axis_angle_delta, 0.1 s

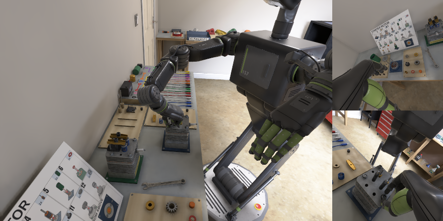R 466 -50 131, -4 -16 -99, -99 16 1, 6, tips 14 32 124, 16 62 125, 6 45 63, -10 42 56, -22 41 51. L 405 345 338, 0 0 -100, -100 0 0, 96, tips 15 12 123, 21 -106 124, 4 -106 125, -13 -107 122, -28 -104 102. Base. Camera 780 530 652, -36 -74 -56, -90 43 2

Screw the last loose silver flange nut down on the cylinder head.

right position: 0.1 -0.2 0.0; rotation: -0.15 -0.03 0.99 5.1; gripper: 0.5; thumb: 0.0 0.1 0.0; index: 0.0 0.0 0.0; ring: 0.0 0.0 0.0; little: 0.1 -0.1 0.1
left position: 0.0 0.0 0.0
base: 0.0 0.0 0.0
